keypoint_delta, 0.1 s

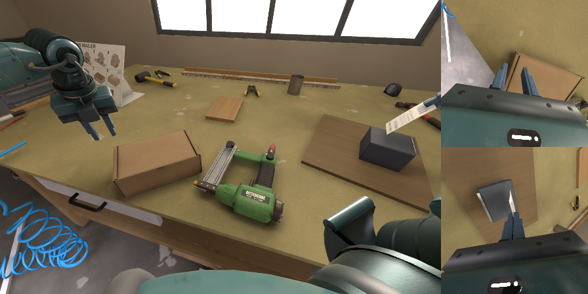R 571 203 424, -38 88 28, -72 -47 51, 0. L -319 267 377, -12 98 18, 85 1 53, 30. Base. Head -26 40. Camera 420, 0 64 76, 100 0 0

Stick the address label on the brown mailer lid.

R498497502500500500500500500 L500500500 B500500500 E500500
